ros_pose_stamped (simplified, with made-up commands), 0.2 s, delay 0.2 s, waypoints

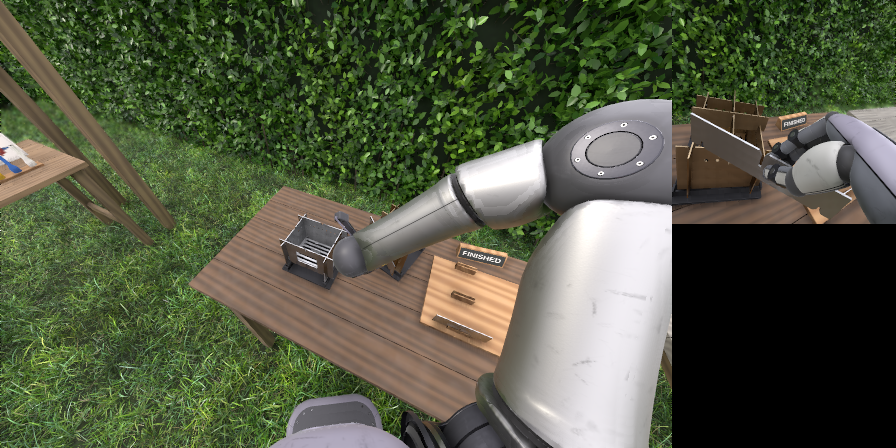R 447 -158 1042, 50 -4 -86, 13 -98 12, 0, tips 13 33 104, 20 43 105, 5 42 105, -8 36 47. Base. Camera 129 -9 1496, 66 -6 -75, -9 -100 0
pose: {position: {x: 0.4474, y: -0.1582, z: 1.0420}, orientation: {x: 0.962, y: 0.078, z: 0.256, w: 0.044}}
gripper: {position: 0.0000}
thumb: {thumb_x: 0.0127, thumb_y: 0.0330, thumb_z: 0.1043}
index: {index_x: 0.0196, index_y: 0.0432, index_z: 0.1052}
middle: {middle_x: 0.0051, middle_y: 0.0424, middle_z: 0.1051}
ring: {ring_x: -0.0084, ring_y: 0.0361, ring_z: 0.0466}
base: {forward: 0.0000, left: 0.0000, turn_left: 0.000}

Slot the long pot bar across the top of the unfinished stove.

pose: {position: {x: 0.4967, y: -0.0877, z: 1.0504}, orientation: {x: 0.907, y: 0.333, z: 0.257, w: -0.026}}
thumb: {thumb_x: 0.0143, thumb_y: 0.0468, thumb_z: 0.0992}
index: {index_x: 0.0179, index_y: 0.0372, index_z: 0.1031}
middle: {middle_x: 0.0048, middle_y: 0.0360, middle_z: 0.1024}
ring: {ring_x: -0.0084, ring_y: 0.0358, ring_z: 0.0472}
base: {forward: 0.0002, left: 0.0002, turn_left: 0.001}
